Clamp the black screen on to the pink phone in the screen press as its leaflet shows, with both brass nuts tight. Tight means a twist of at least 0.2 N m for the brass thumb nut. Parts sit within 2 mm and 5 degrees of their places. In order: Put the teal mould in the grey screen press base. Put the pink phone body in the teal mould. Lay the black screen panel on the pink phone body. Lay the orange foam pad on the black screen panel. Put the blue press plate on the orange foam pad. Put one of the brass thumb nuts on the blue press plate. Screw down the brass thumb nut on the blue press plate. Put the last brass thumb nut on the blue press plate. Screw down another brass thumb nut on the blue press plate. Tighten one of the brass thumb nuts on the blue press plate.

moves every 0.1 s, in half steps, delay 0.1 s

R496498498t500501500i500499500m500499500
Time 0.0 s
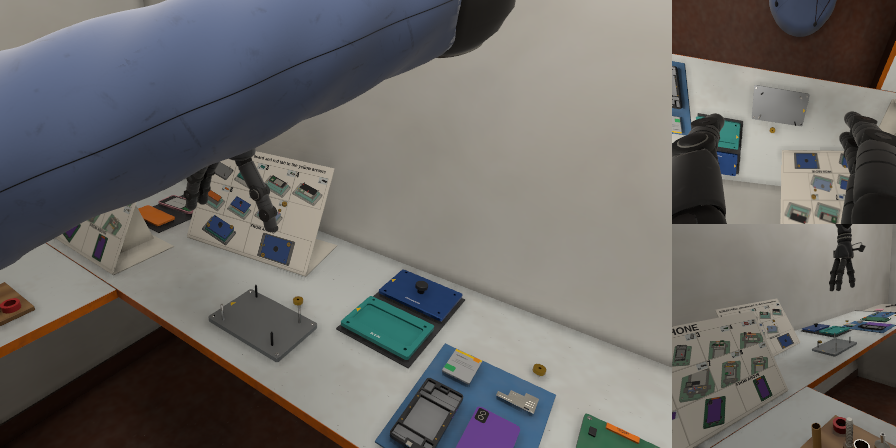C528 R451596441500600501413499550152t500408677i515590678m485590678e518498357

R506504500500496500500t500505500i500495500m500495500e502498494
R519512501500488500500e502482486
R542528502500476500500t500504500i500496500m500496500e500464474
R569544505500464500500t500504500i500496500m500496500e498454469
R588556506500456500500i500499500m500499500e504472469
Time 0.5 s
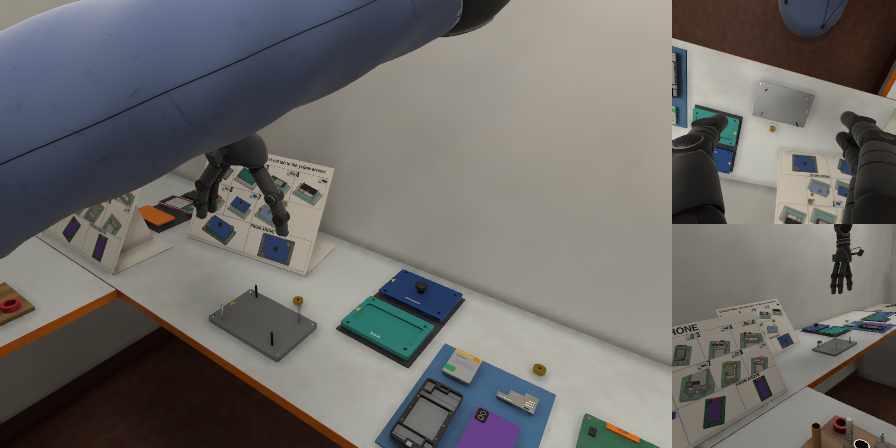C528 R458601442500600500408500539148t500414677i515585678m485585678e518494355

R596562507502452501500t500506502i500495501m500495501e518508473
R600566509502448501500t500501499i500499499m500499499e525530476
R600566509502448501500t500506501i500494501m500494501e525538482
R598566508503448499500t500515503i500488503m500488503e526550485
R596564507503450499500t500498499i500501499m500501499
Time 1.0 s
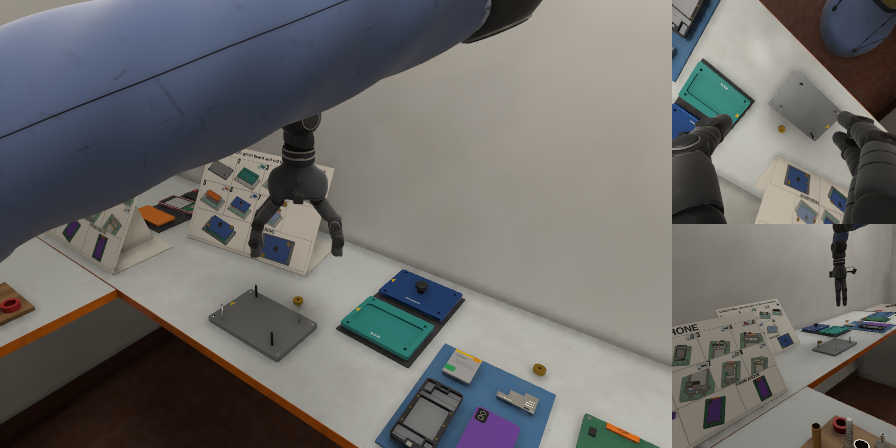C528 R484618444498600500400498493136t500420678i515579679m485579679e521494349

R597566505501450498500
R598564508501448498500
R598566508501448498500t500496499i500504499m500504499e516556502
R598566508503448499500e516560502
R596568507503450499500e512558507
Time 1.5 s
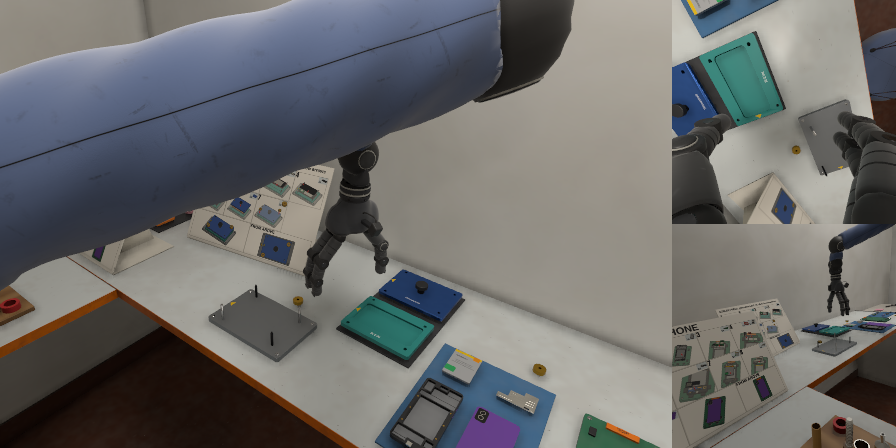C528 R511636446498600499414498448141t500417677i515581678m485581678e525505348

R594566508501452498500e511568511
R578564506501460498500e507564514
R555560503501470498500e505558515
R529546503501482498500e504550510
R509534499e501534507
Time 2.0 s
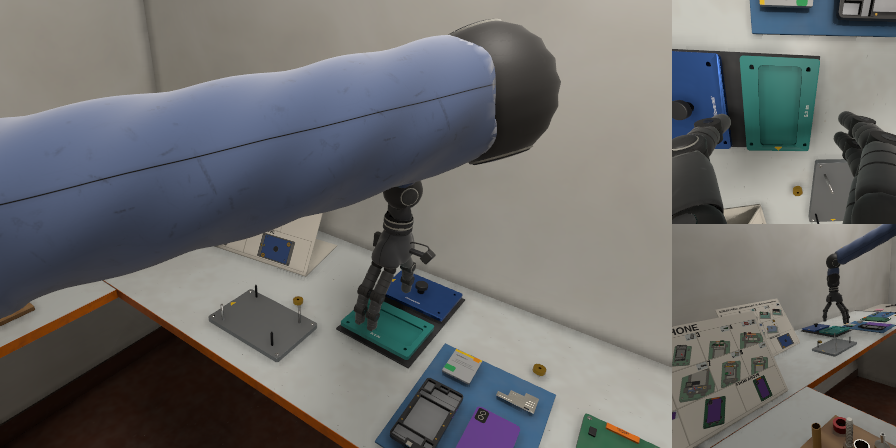C528 R532653448498600498439497421142t500417677i515582678m485582678e528520350

R498518499e500522504
Re498510504
hold
hold
hold
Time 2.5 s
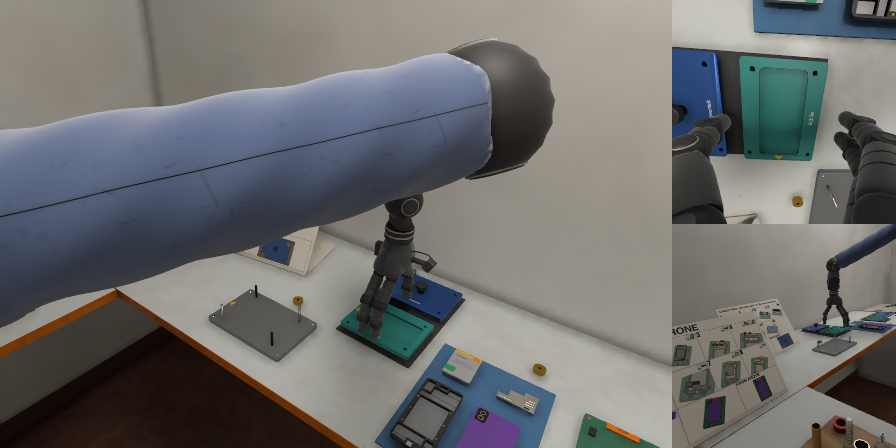C528 R533657448499600498439498420142t500417677i515582678m485582678e528524351

hold
hold
R494494500
hold
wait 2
R499508502
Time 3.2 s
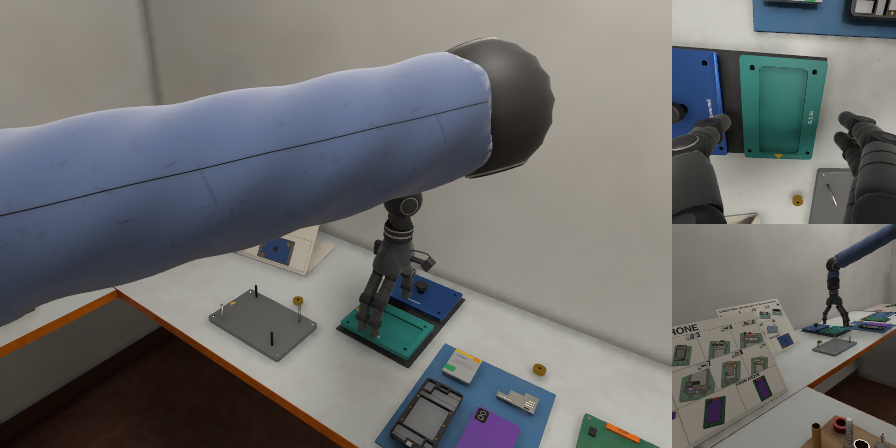C528 R532657448499600498439498420142t500417677i515582678m485582678e528523351

R501520503503500499500
R501532503
R500538500
R497532501
R497520501
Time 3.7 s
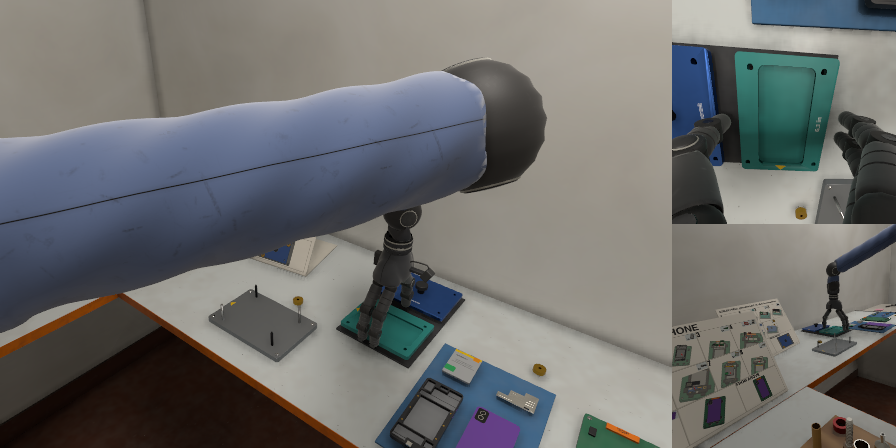C528 R533665449499600499439499420142t500417677i515582678m485582678e528528352

hold
R497500497
hold
Rt500505500i500495500m500495500
Rt500506500
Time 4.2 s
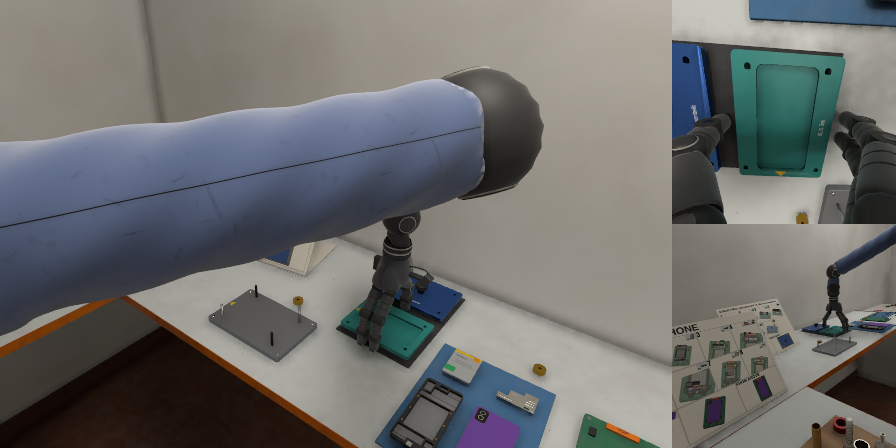C528 R533667449499600499439499420142t500417677i515582678m485582678e528530352

Ri500495500m500495500
Ri500495500m500495500
Rt500501500i500495500m500495500
Rt500502500i500495500m500495500
Rt500503500i500499500m500499500
Rt500503500
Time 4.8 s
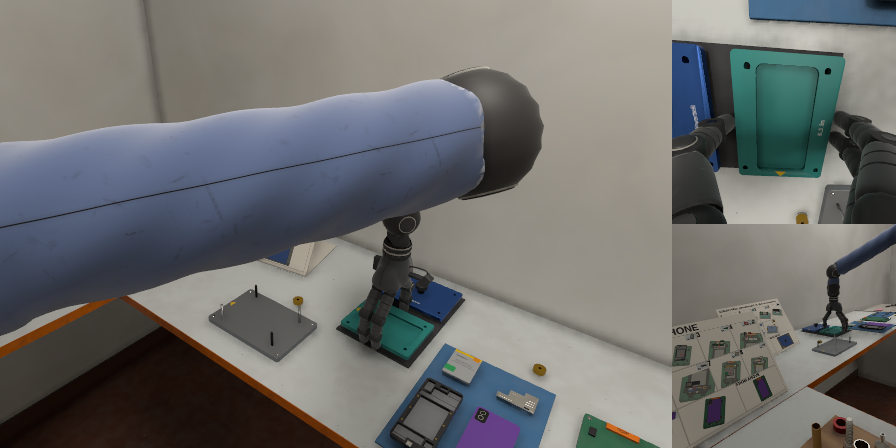C528 R533667449499600499439499420127t500424677i515573678m485573678e528530352

Rt500503501i500496501m500496501
Rt500511502i500489502m500489502
Rt500519502i500482502m500482502
Rt500521502i500482502m500482502
R498496499t500521501i500482501m500482501
R498492499
R498484499
R498468499t500522502
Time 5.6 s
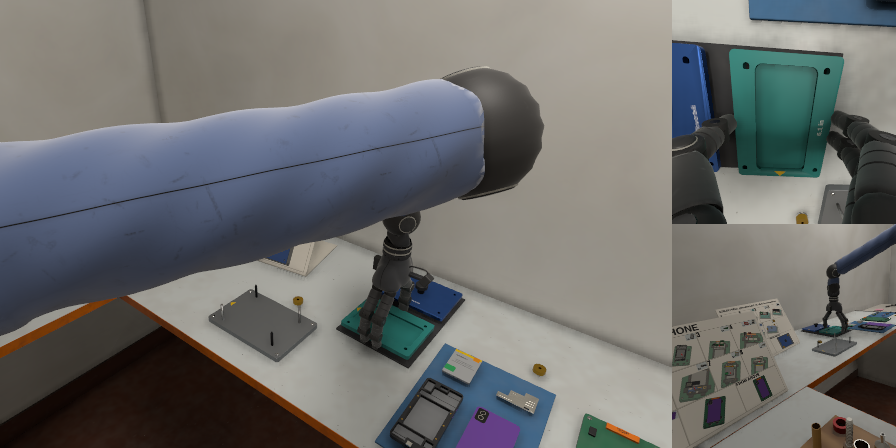C528 R533667449499600499439499420122t500426677i515570678m485570678e528529352

R496456500
R496454500
R498464499
R498480499
R498492499
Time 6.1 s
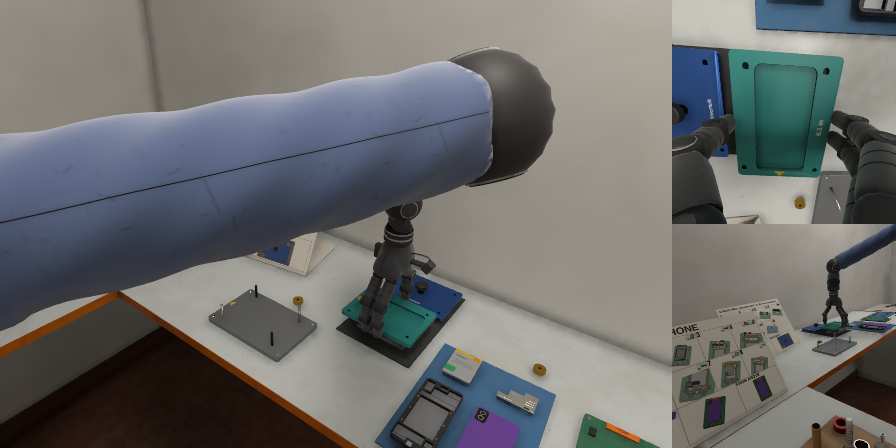C528 R533658449499600500439499420122t500425677i515570678m485570678e528525350

hold
hold
R494486500
R487476499
R467470502e494484508
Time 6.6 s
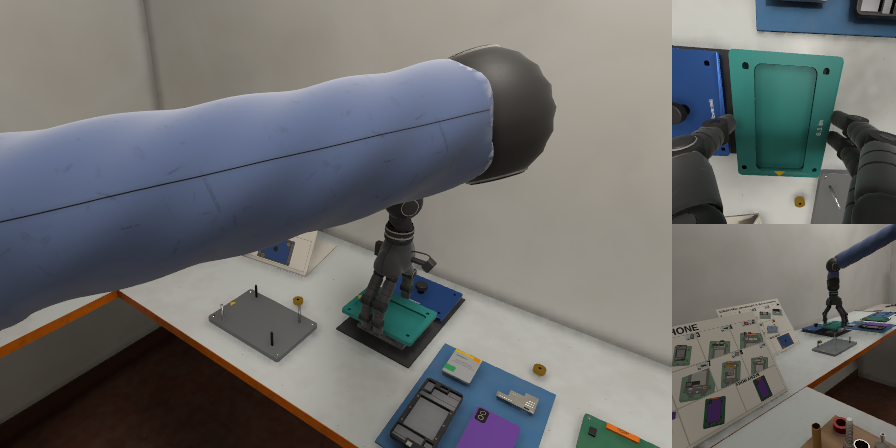C528 R533657449499600499439499420122t500425677i515570678m485570678e528524350

R443470502
R413476505498498499500
R394486504
R383492506
R384492504e486502529
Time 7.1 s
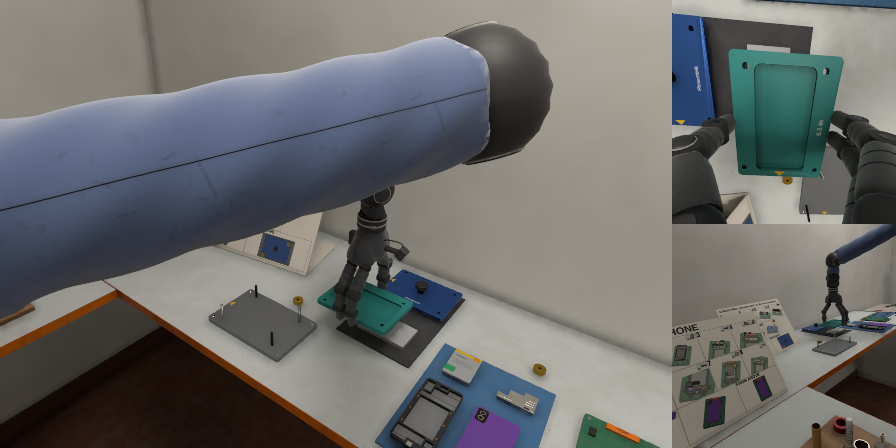C528 R516652450500600499440499420122t500425677i515570678m485570678e527520352

R384494504499498502500e481498535
R383492506
R383492506
R383492506499498502500
R387494506
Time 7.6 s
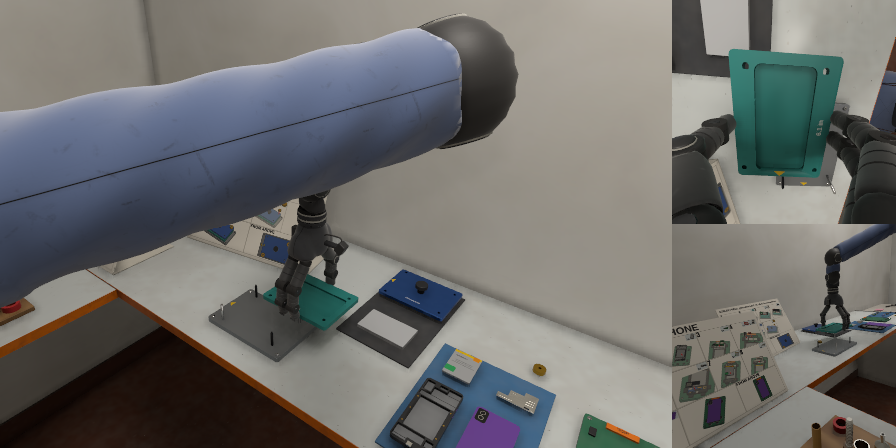C528 R485651452500600499440499420122t500425677i515570678m485570678e522520361

R392498505e472508547
R414504504e475504540
R438510503500498500500
R468514500
R486512498
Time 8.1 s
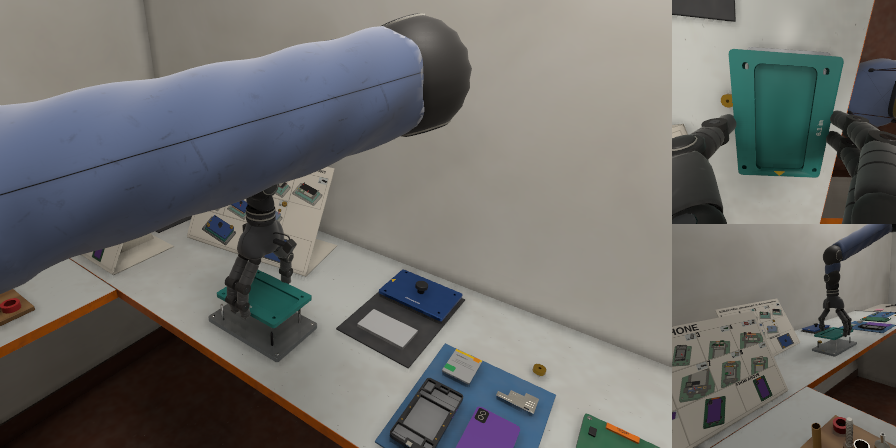C528 R461652453500600499441499419122t500425677i515570678m485570678e515521372

R496506498
hold
hold
hold
R499496497
R502498496
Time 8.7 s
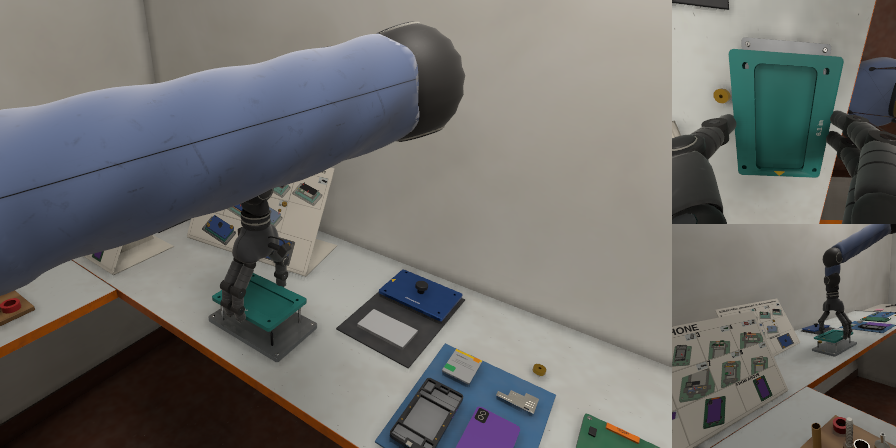C528 R459655453499600499442498419122t500425677i515570678m485570678e515522373

R502502494
R502504494502500501500
R502504496
R501504498
R498504499
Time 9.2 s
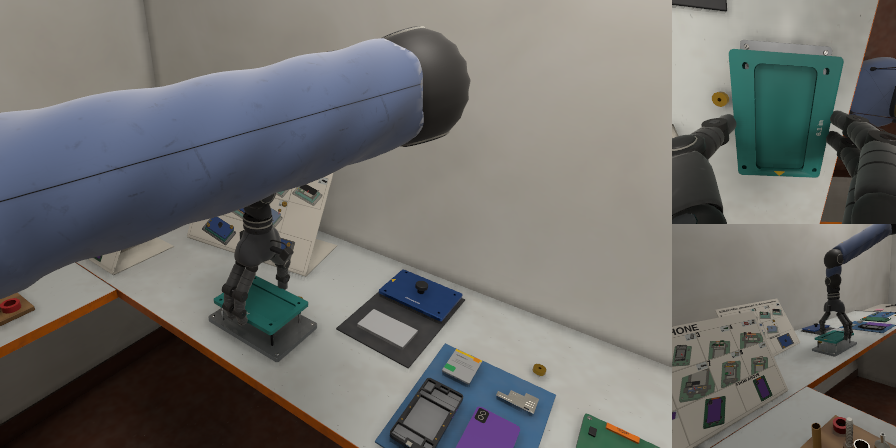C528 R461656452499600499442499419122t500425677i515570678m485570678e516524371

R496502498
R496500498
hold
hold
hold
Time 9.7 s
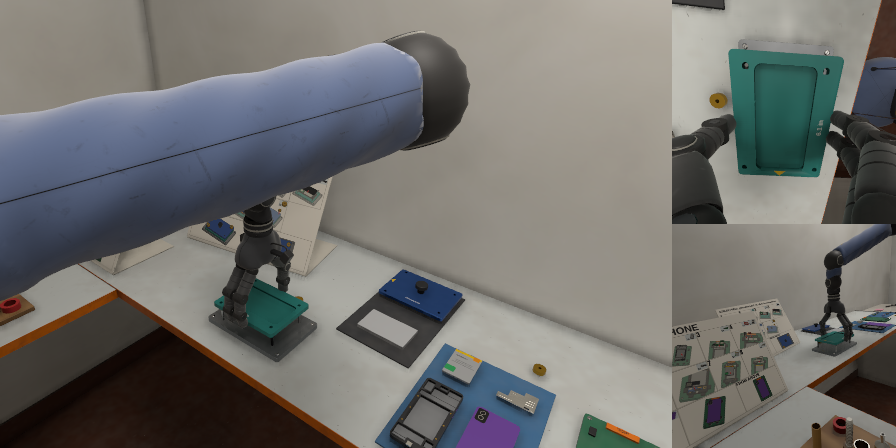C528 R461657452499600499442499419122t500425677i515570678m485570678e516524372

R498502499
R498510499
R498520499
R498526499
R496528498
R496524498
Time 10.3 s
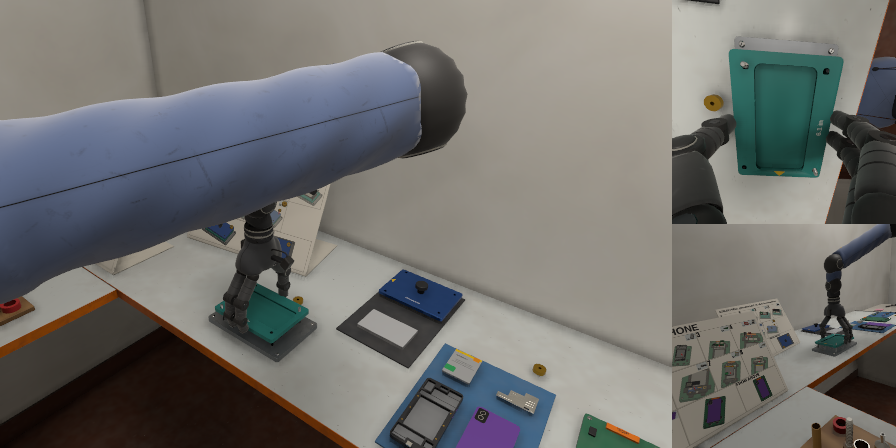C528 R461662452499600499442499419122t500425677i515570678m485570678e516528372

R496518498
R498512499t500517502i500488501m500488501
Rt500506501i500496501m500496501
Rt500499500i500501500m500501500
Rt500498500i500502500m500502500
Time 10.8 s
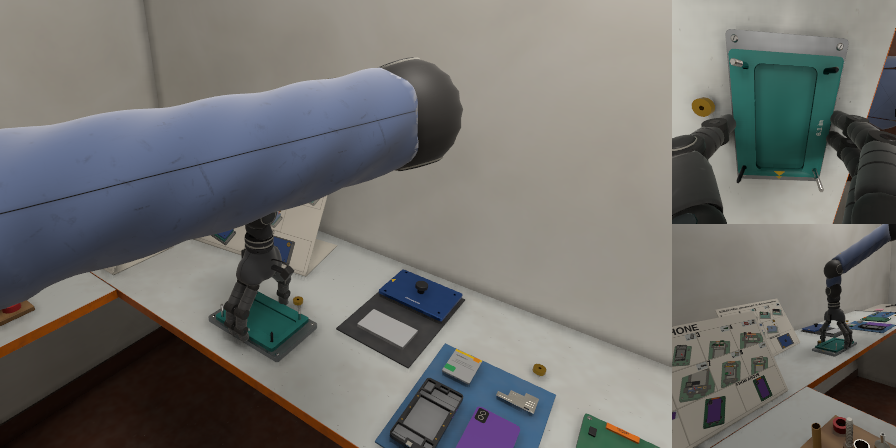C528 R461667452499600500442499419123t500425677i515570678m485570678e516531373

Rt500497500i500503500m500503500
Rt500496500i500504500m500504500
Rt500493500i500509500m500509500
Rt500495500
hold
hold
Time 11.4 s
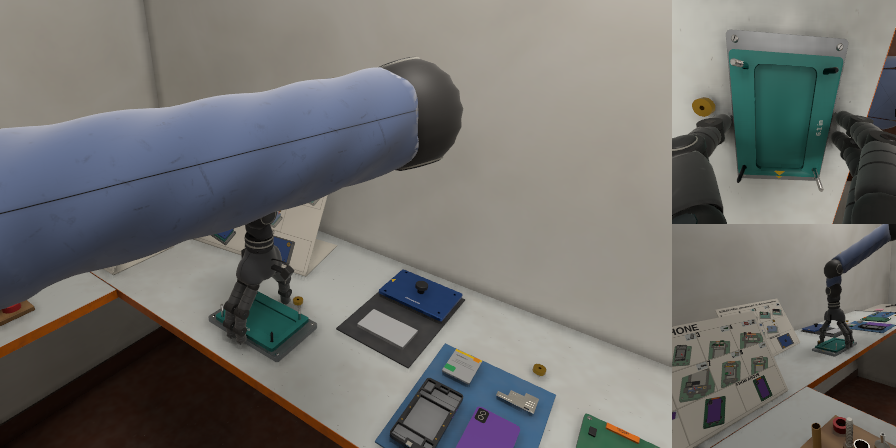C528 R461667452499600499442499419141t500416677i515580678m485580678e516531373

Rt500501500
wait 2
R496488498
R496474498
R496454498500496500500e500470496
R495438496500488500500t500495500i500504500m500505500
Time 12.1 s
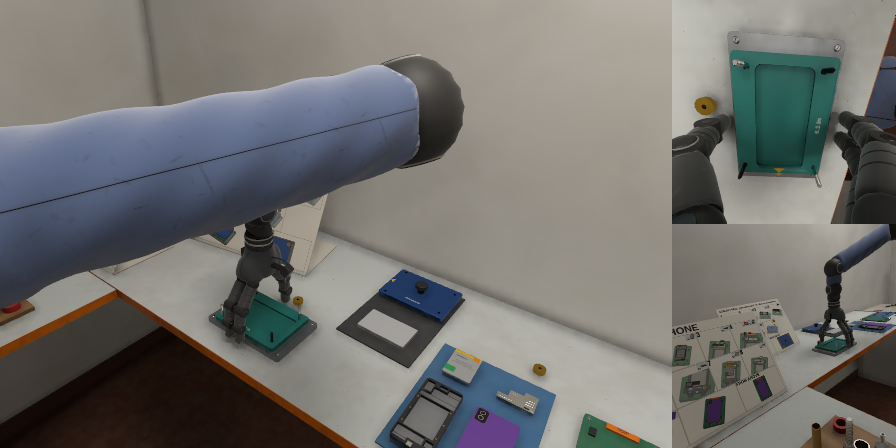C528 R461665452499600499442499419142t500417677i515581678m485581678e516530373

R492426492501472498500t500494501i500509500m500509500
R491422485500454500500t500494501
R489422480498440499500t500495500
R488424478498430499500e495436485
R486424477500426500500e495432481
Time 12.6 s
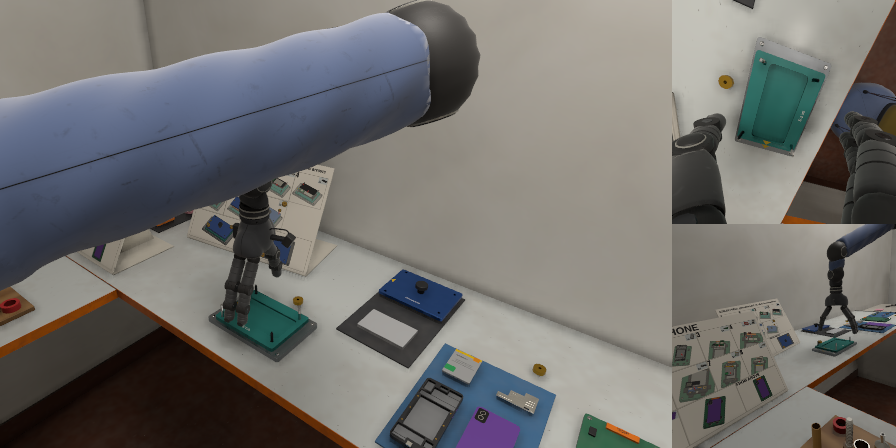C528 R459647449499600500470500405152t500410677i515591678m485591678e516516369

R486424477500426500500
R488430478498430499500
R489436480498438499500
R491452485500454500500
R492470488499470502500
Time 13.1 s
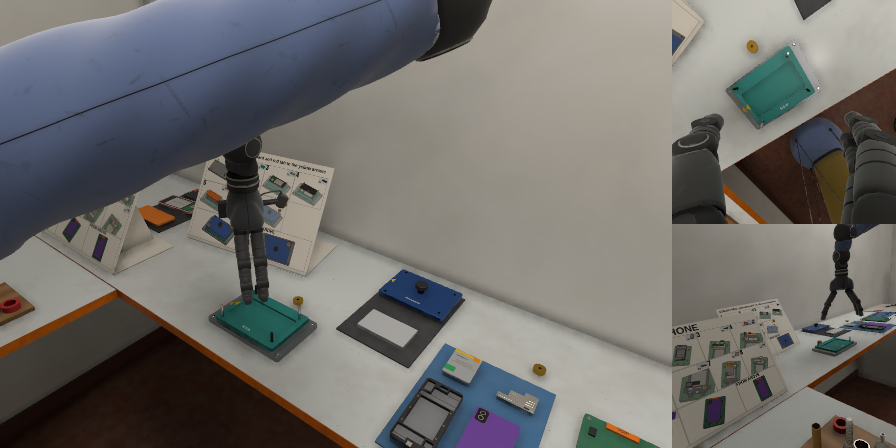C528 R456628443501600500534500406152t500408677i515591678m485591678e515499363

R496486494
R496494498498496499500
hold
hold
hold
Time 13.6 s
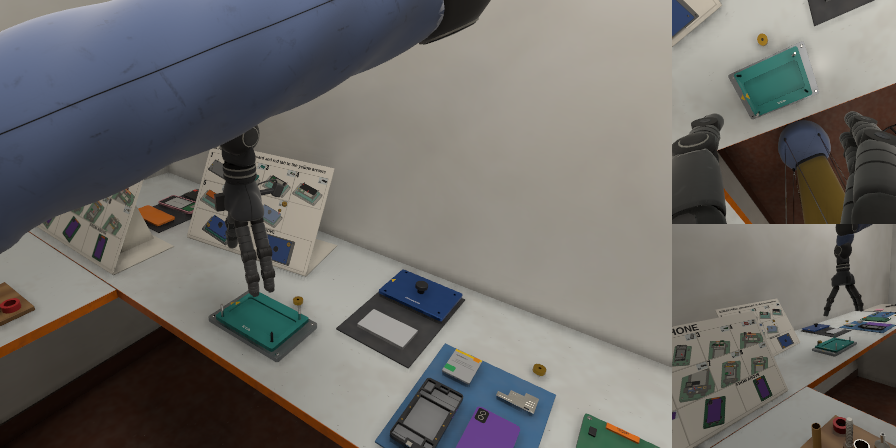C528 R456625442500600500547500412152t500408677i515591678m485591678e515496362

B504499504
B510498511
B517497520
B524496528
B530496534
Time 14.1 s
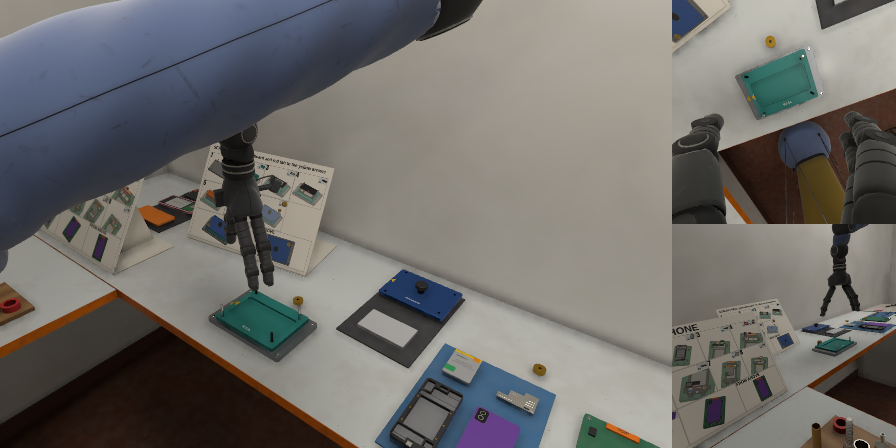C528 R454624448500600500550500413152t500408677i515591678m485591678e515496370

B536495541
B541494547
B545494551
B548494554
R496496498 B550493557
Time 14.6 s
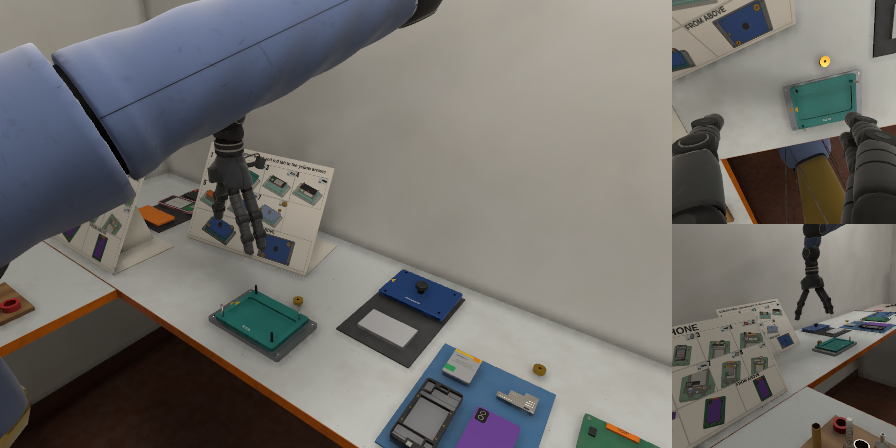C528 R442625480500600500563500422152t500408677i515591678m485591678e515496412

B550493557
B550493557
B549493555
B546494552
B542495547
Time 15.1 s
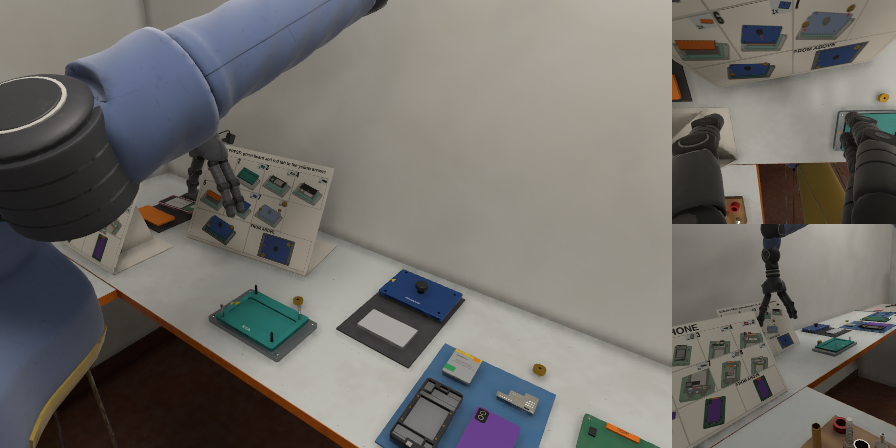C528 R419625519500600500577500437152t500408677i515591678m485591678e504496467

B537495542
B531495536
B525496529
B518497521
B511498513
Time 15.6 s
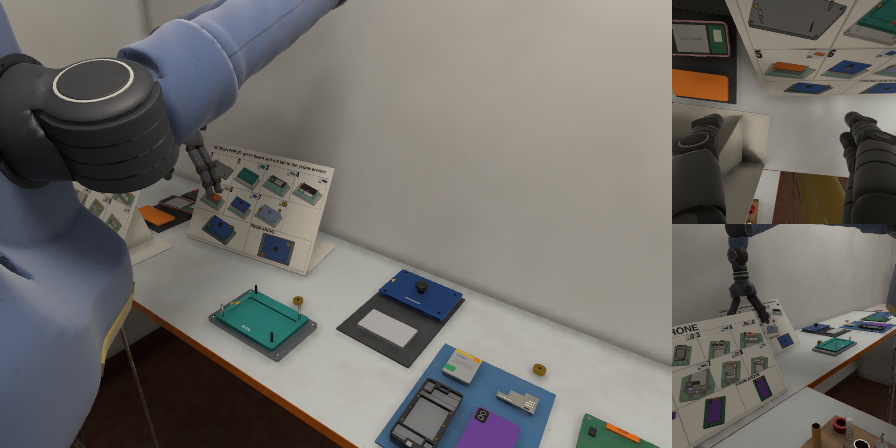C528 R398625543501600500586499449152t500408677i515591678m485591678e490496504

hold
hold
hold
hold
hold
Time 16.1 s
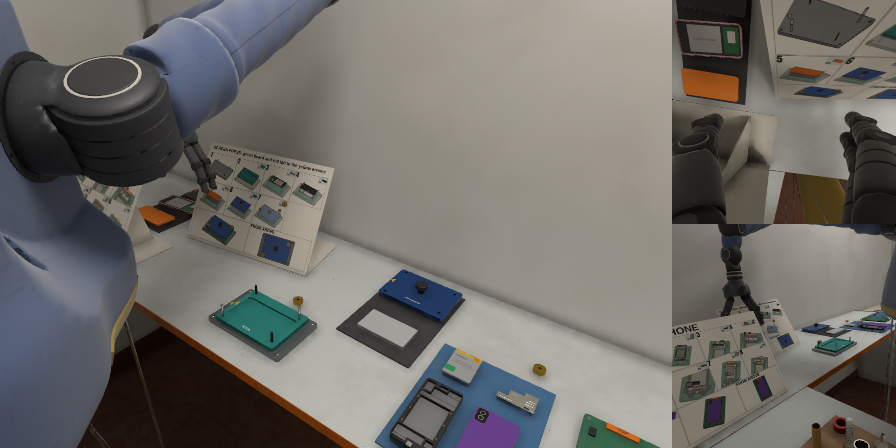C528 R395624546500600500587500451152t500408677i515591678m485591678e487496510

R485500509
R469498518
R446500532
R427502546
R414502556
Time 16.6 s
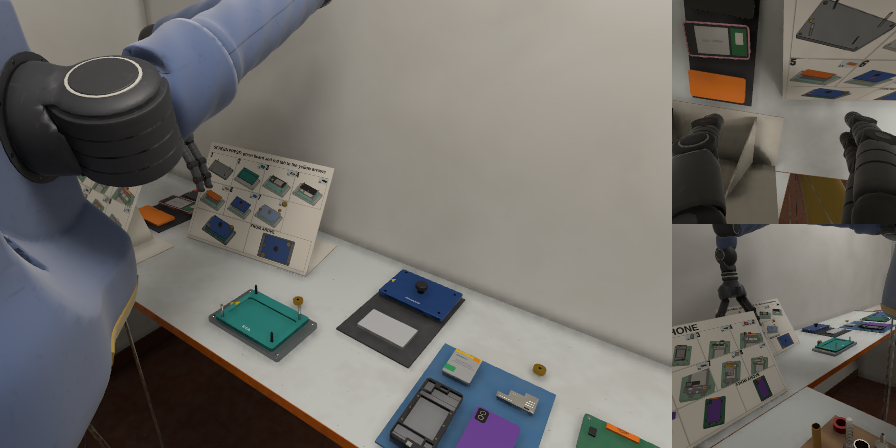C528 R389625550500600500587500451152t500408677i515591678m485591678e481497513

R409502558e408512534
R408502560e403512531
R410504560e406516528
R426512560e417524524
R447524565e431532521
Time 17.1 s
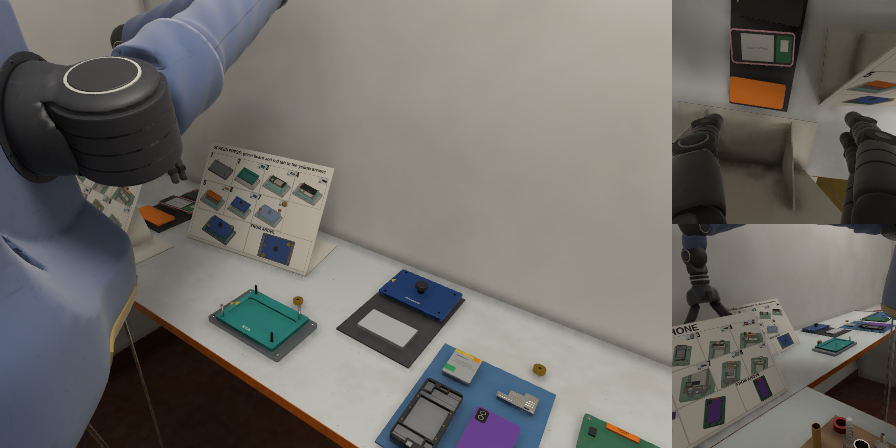C528 R366626566501600499587499451152t500408677i515591678m485591678e456499521

R480540570e451542519
R506554574502500501500e467548517
R523566575
R530568573
R532568563503500499500
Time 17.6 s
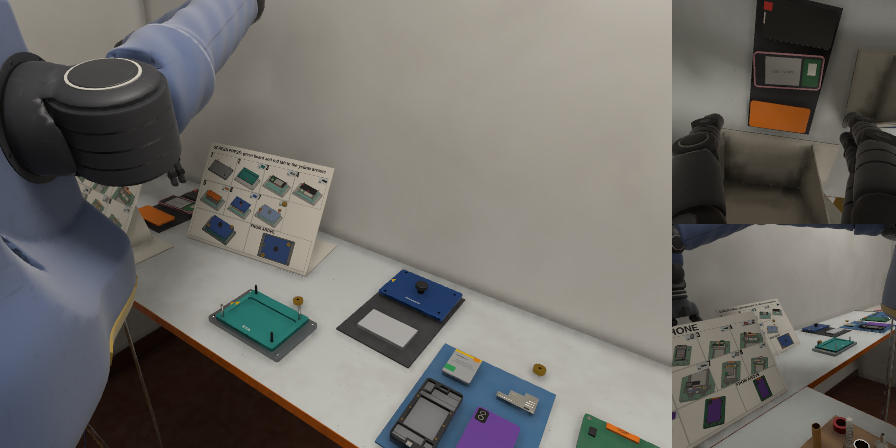C528 R361638585501600498587499451152t500408677i515591678m485590678e442509526

R530566553
R528562537
R525556519
R517540507
R510524502
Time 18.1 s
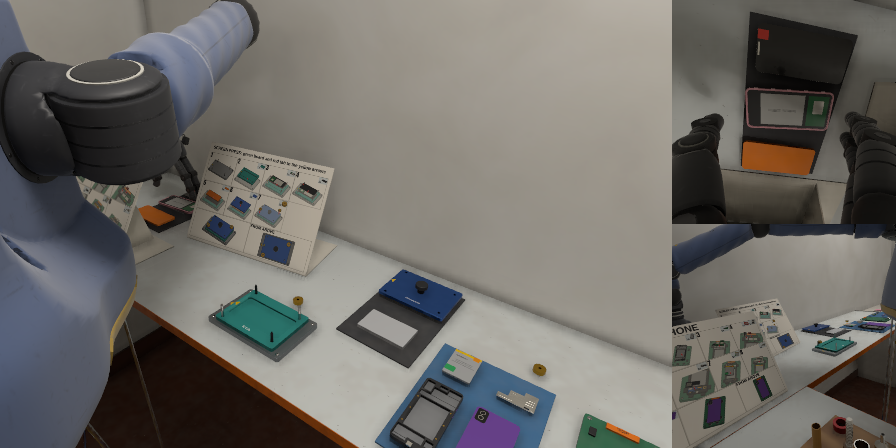C528 R369656598501600499587498451152t500408677i515591678m485590678e439522529

R504508500
R502502496
hold
hold
R500506496
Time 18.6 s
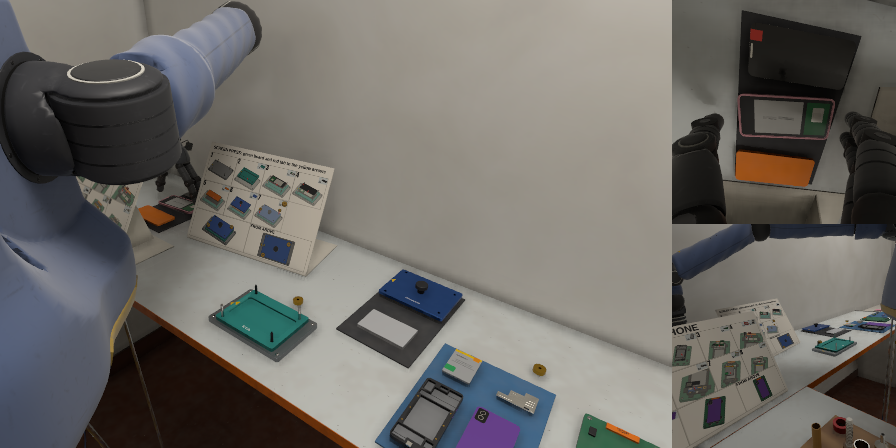C528 R370660598501600499587499451152t500408677i515591678m485590678e440524529

R500516494
R502528494
R500532496
R499526497
R499516497
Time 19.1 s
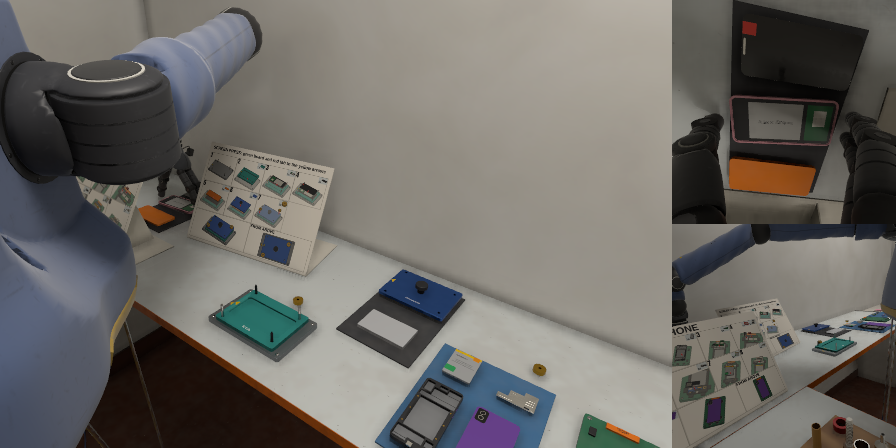C528 R371665598501600499587499451152t500408677i515591678m485590678e440528530

hold
hold
hold
Rt500504500i500496500m500496500
Rt500505500i500495500m500495500
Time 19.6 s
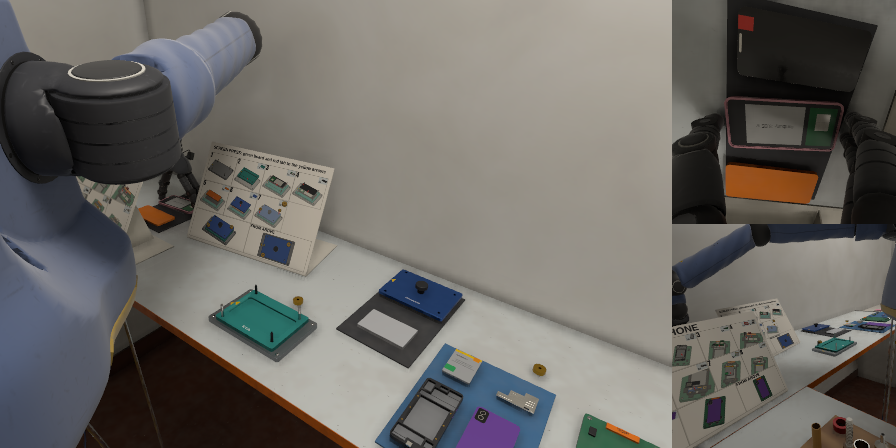C528 R371668598501600500587499451152t500408677i515590678m485590678e440530530

hold
Rt500504500i500496500m500496500
Rt500504500i500496500m500496500
Rt500504500i500496500m500496500
Rt500503502i500498501m500498501
Rt500511504i500492503m500492503
Rt500520505i500486504m500485504
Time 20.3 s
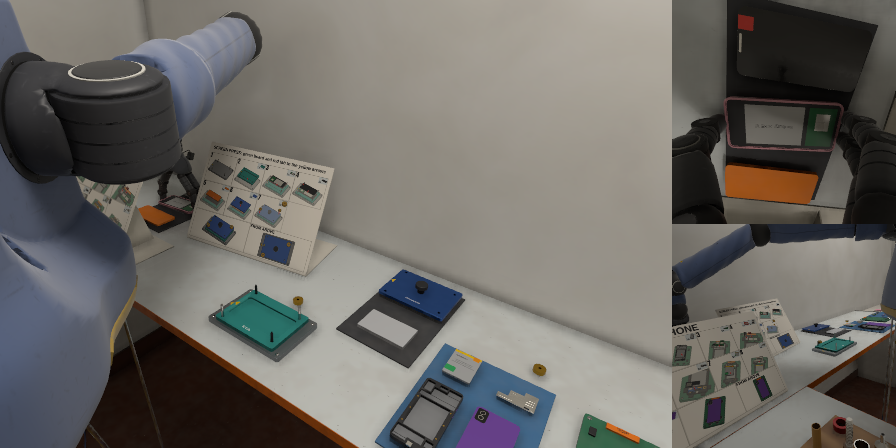C528 R371668598501600500587499451147t500414677i515584678m485584678e440530530

Rt500521505i500484504m500484504
Rt500522504i500483503m500483503
R499494497t500521504
R499486497
R496470498
R496458498
R499456497
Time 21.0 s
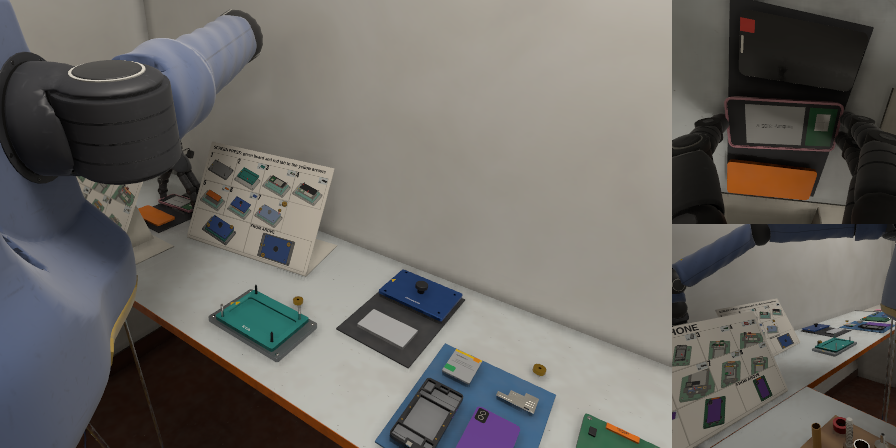C528 R371665598501600500587499451144t500416678i515582679m485582679e440528529

R499466497
R499480497
hold
hold
hold
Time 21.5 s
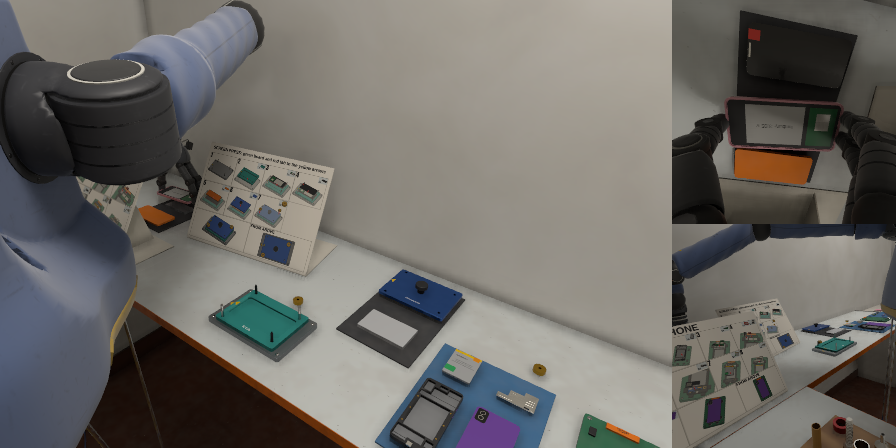C528 R371659598501600500587499451144t500416678i515582679m485582679e441524529

R493482497
R486466492
R476442479e491466496
R468426463e494454493
R462420445e499450491
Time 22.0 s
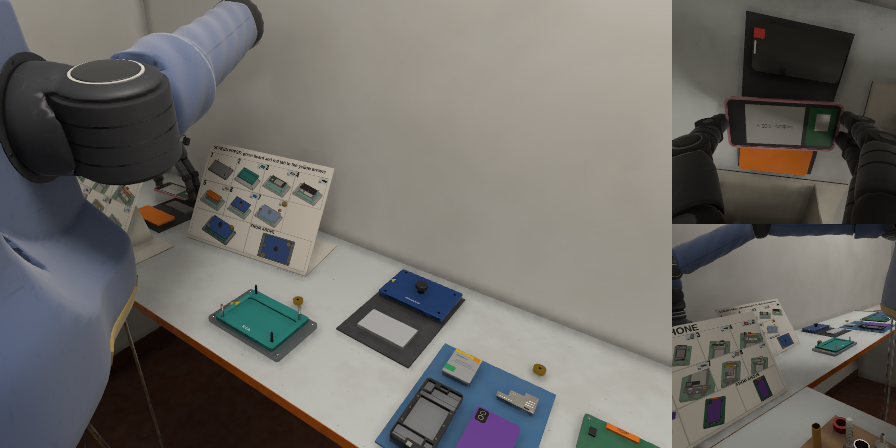C528 R369653596501600500587499451144t500416678i515582679m485582679e441520528

R464424431
R466424425
R468428424
R487438426
R513452427
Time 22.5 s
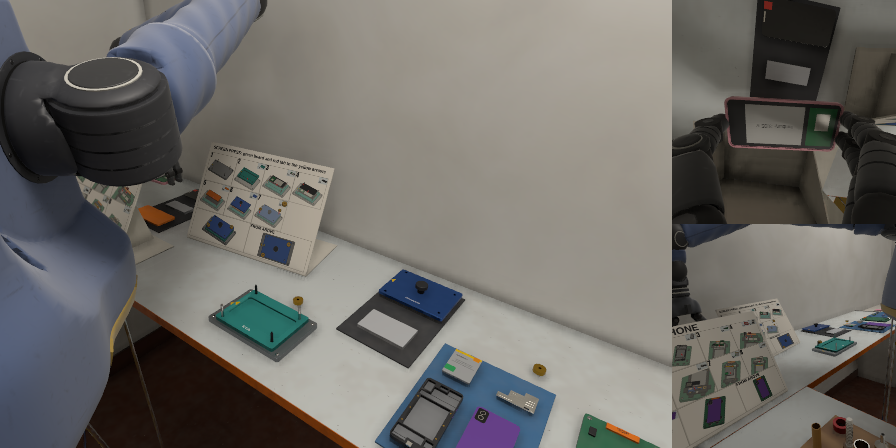C528 R360633579501600501587499451144t500416678i515582679m485582679e445505525

R547468433
R574482435
R589490437e592488475
R589494437e589490472
R589494437e591492468
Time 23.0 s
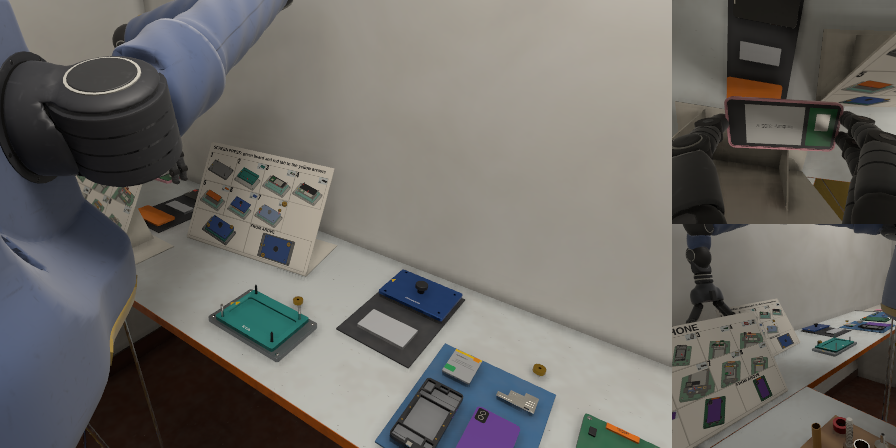C528 R373626561501600501587500451144t500416678i515582679m485582679e464498519

R589494435
R588496434498508499500
R586502432496518498500
R584506428498532499500e590514459
R581510425498544499500e587514456
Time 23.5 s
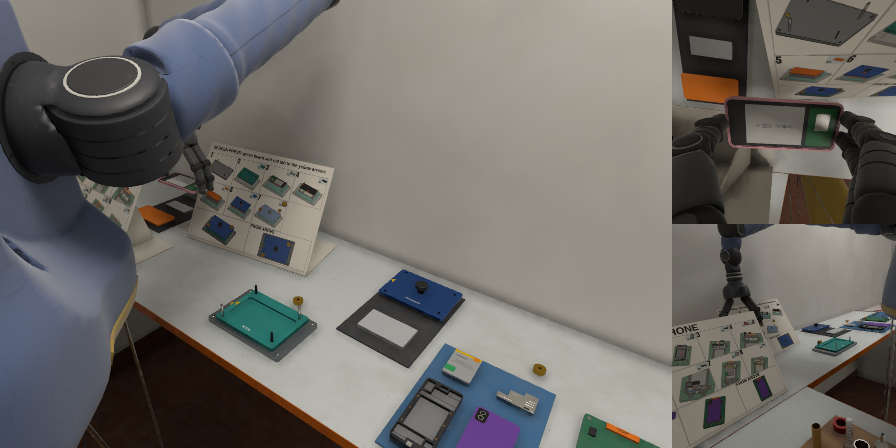C528 R397626544501600500584499446144t500416678i515582679m485582679e489497509

R579514422498550499500
R577516423499552497500
R573516426499550497500
R568514430498546499500
R553508446498536499500
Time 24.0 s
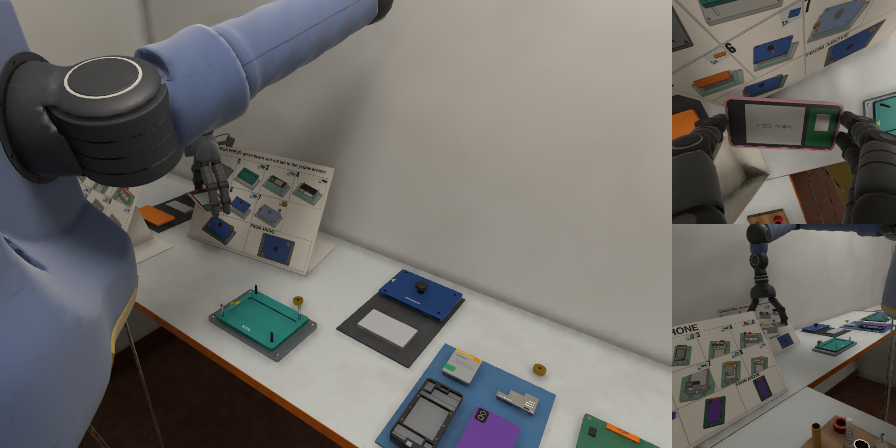C528 R418630525500600500552500415144t500416678i515582679m485582679e512503496

R534504464498524499500e536510471
R513500484
hold
hold
hold
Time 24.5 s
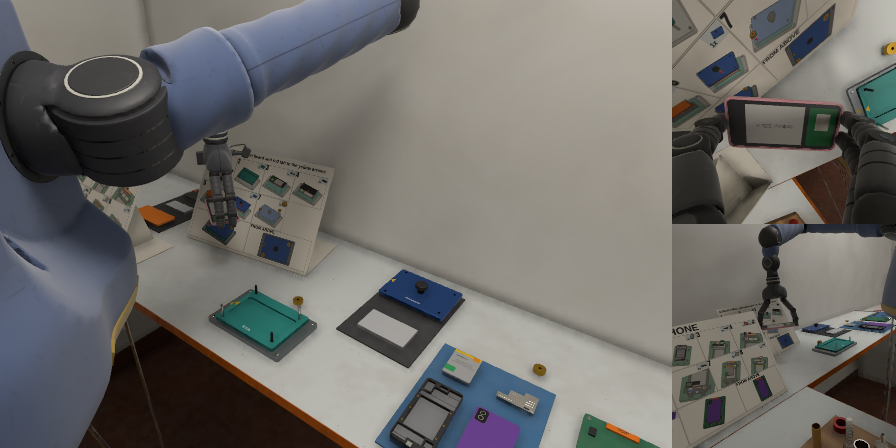C528 R426632517500600499535499406144t500416678i515582679m485582679e521505490

hold
B494501491
B482504476
B470507460
B461509446
